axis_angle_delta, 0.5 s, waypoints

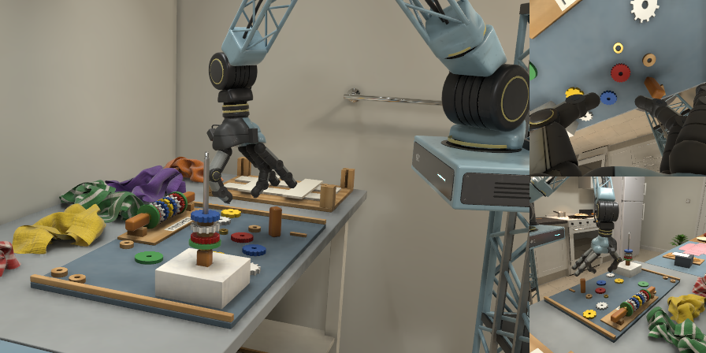R 561 -51 899, -11 8 -99, -76 -65 3, 56, tips 0 -41 164, 30 125 157, 0 39 166, -30 125 157. Camera 495 1294 1243, 1 -98 -22, -100 -2 4

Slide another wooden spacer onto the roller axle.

position: -2.9 -7.6 -3.9; rotation: -0.41 -0.44 -0.80 11.8; gripper: 5.6; thumb: 0.0 0.0 0.0; index: 0.0 0.0 0.0; middle: 0.0 0.0 0.0; ring: 0.0 0.0 0.0
